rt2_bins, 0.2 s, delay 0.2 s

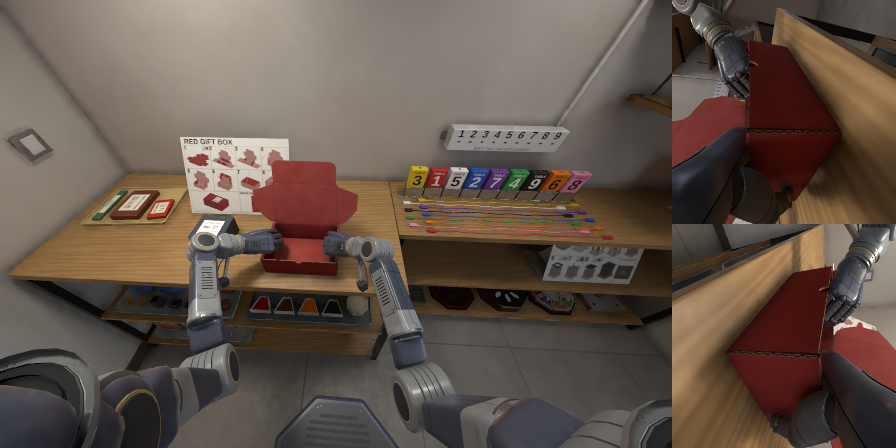R 598 36 848, 66 -2 -75, 3 100 0, 10, tips 13 33 125, 21 58 124, 4 59 125, -12 59 121, -28 61 109. L 593 266 850, 68 -2 -74, -9 99 -10, 8, tips 11 -38 122, 20 -60 124, 4 -63 124, -12 -64 122, -28 -66 110. Base. Head 4 46. Camera 113 6 1474, 69 5 -72, 7 -100 0

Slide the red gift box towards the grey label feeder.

0 128 128 128 128 128 128 171 129 124 129 128 132 129 128 132 128 128 132 128 128 132 128 128 128 128 128 128 128 177 130 133 130 128 126 129 128 128 129 128 128 127 128 127 128 128 128 128 128 128
